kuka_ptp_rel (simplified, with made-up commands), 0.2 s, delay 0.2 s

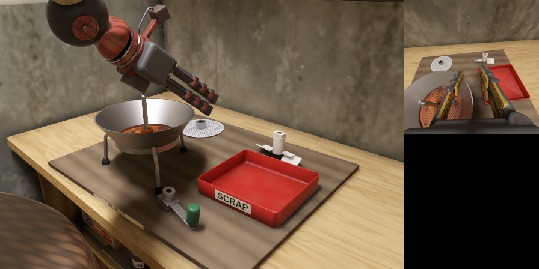R joints -9 -14 63 107 -130 34 -22, 574 -33 188, 72 -32 -62, -41 -91 0, 44. Torso joints 261. Camera -39 -300 405, 84 35 -40, 38 -93 -2

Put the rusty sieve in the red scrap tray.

PTP_REL {A1 -6.18, A2 -1.12, A3 -0.67, A4 2.46, A5 2.75, A6 0.65, A7 -0.19}
